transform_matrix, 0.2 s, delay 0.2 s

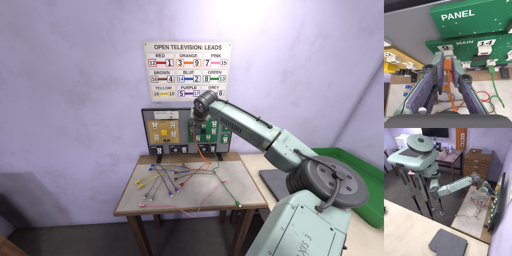R 870 -48 263, 69 13 -71, -2 -98 -21, 13. Base. Head -3 27. Camera 247 -5 565, 89 -5 -45, -5 -100 0
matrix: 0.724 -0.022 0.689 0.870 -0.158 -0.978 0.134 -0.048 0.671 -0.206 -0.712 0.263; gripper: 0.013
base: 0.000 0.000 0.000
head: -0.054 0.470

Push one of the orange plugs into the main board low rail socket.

matrix: 0.699 -0.023 0.715 0.877 -0.162 -0.979 0.127 -0.047 0.697 -0.205 -0.687 0.262; gripper: 0.000
